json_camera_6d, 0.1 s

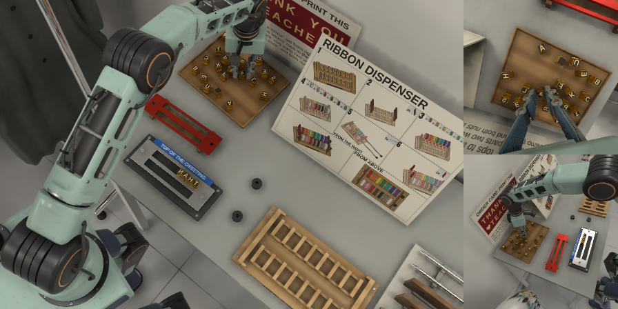R 29 -227 1279, -3 38 92, -100 -7 0, 22. Camera 1129, 3 -39 -92
{"arm": {"position": [0.029, -0.227, 1.279], "rotation": [-0.064, 0.921, -0.385, -0.998, -0.070, -0.003], "gripper": 0.022}}

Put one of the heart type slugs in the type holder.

{"arm": {"position": [0.029, -0.227, 1.279], "rotation": [-0.055, 0.921, -0.385, -0.998, -0.062, -0.006], "gripper": 0.008}}
